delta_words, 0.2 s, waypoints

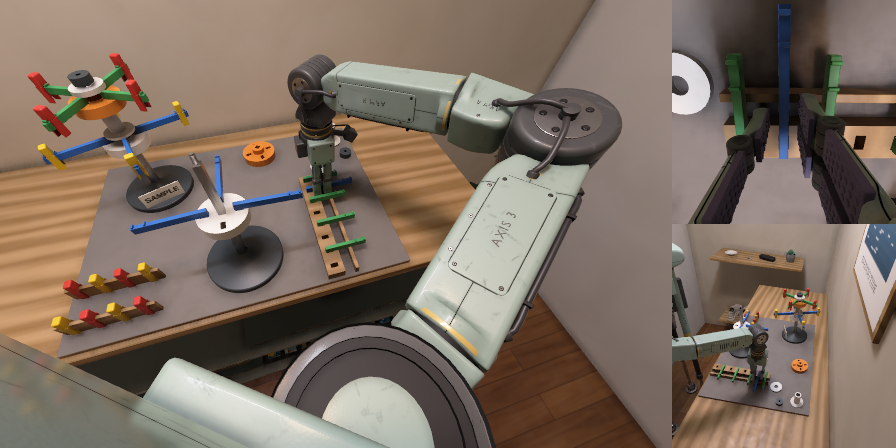R -38 486 482, 0 100 0, 29 0 -96, 24. Base. Camera 538, 0 81 59, 100 0 0

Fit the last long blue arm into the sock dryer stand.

R right 0 close 24 B500500500
